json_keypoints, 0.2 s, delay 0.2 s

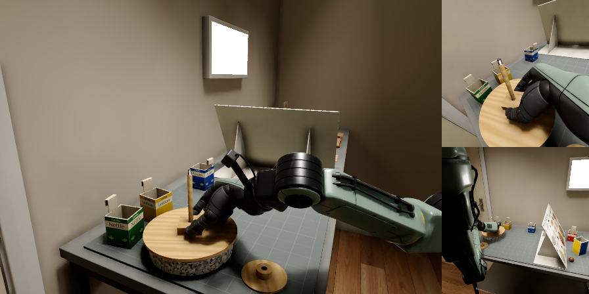R 552 482 73, 47 55 -68, 75 -66 -1, 28, tips 19 25 148, 20 89 150, 8 54 76, -14 51 67. Base. Camera 123 780 375, 73 -64 -26, -66 -75 0
{"arm": {"points": [494.7, 416.0, 154.7, 533.8, 498.0, 72.8, 569.6, 466.7, 72.3], "thumb": [19.3, 24.7, 148.5], "index": [19.7, 88.8, 149.6], "middle": [8.0, 53.9, 76.0], "ring": [-13.8, 51.0, 67.3]}, "base": [0.0, 0.0, 0.000]}

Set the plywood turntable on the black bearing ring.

{"arm": {"points": [494.6, 415.9, 155.3, 530.8, 500.3, 73.4, 572.3, 464.1, 72.8], "thumb": [19.0, 17.7, 148.6], "index": [19.5, 95.0, 149.7], "middle": [8.0, 53.5, 76.2], "ring": [-13.8, 50.8, 67.9]}}
